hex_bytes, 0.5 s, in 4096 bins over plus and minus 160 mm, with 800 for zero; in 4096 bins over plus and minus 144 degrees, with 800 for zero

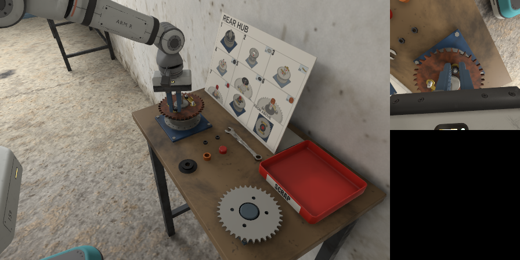R -84 508 709, 0 100 0, -100 0 0, 14. Base. Camera 605, -3 65 76, 100 4 0

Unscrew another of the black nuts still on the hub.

7E07C78027FB7FF47EEB7800800800
